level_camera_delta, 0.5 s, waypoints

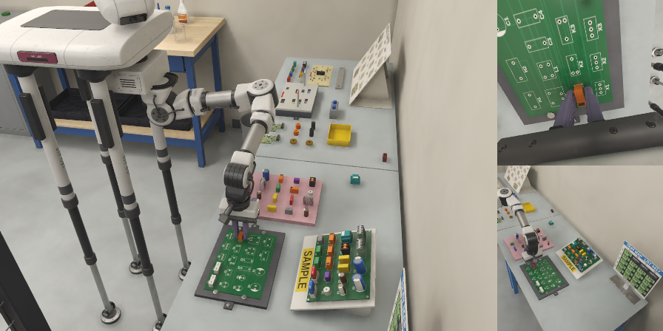R -59 938 955, 0 100 0, -97 0 24, 17. Base. Camera 952, -2 58 81, 100 4 0

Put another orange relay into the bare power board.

R510456522500500500506
